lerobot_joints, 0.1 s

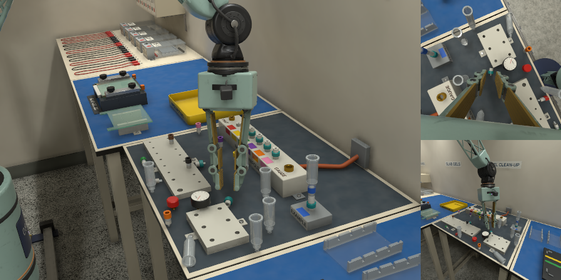R joints 24 31 110 -22 44 -64, 630 -356 62, -14 -22 -97, -84 54 0, 30. Torso joints 21. Base. Camera 307 -1204 600, 29 85 -44, 93 -35 -7
{"j1.pos": 23.5, "j2.pos": 31.0, "j3.pos": 109.7, "j4.pos": -21.7, "j5.pos": 43.9, "j6.pos": -64.2, "grip.pos": 17, "t1.pos": 21.4, "forward.pos": 0.0, "left.pos": 0.0, "turn_left.pos": 0.0}

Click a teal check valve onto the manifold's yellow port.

{"j1.pos": 23.6, "j2.pos": 31.2, "j3.pos": 109.7, "j4.pos": -21.8, "j5.pos": 43.7, "j6.pos": -64.1, "grip.pos": 17, "t1.pos": 21.4, "forward.pos": 0.0, "left.pos": -0.1, "turn_left.pos": 0.0}
